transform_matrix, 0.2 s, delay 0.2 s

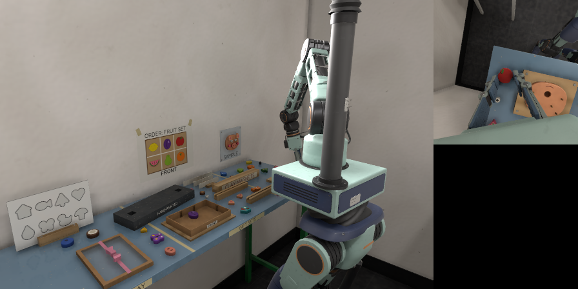R 372 -350 829, -21 -15 -97, -59 81 0, 40. Base. Camera -496 819 1333, 77 -58 -25, -60 -80 -1
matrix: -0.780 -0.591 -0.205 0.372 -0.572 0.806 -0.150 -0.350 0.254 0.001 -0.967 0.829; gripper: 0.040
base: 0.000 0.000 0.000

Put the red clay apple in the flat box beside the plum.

matrix: -0.731 -0.653 -0.196 0.378 -0.631 0.757 -0.168 -0.329 0.258 0.001 -0.966 0.864; gripper: 0.037
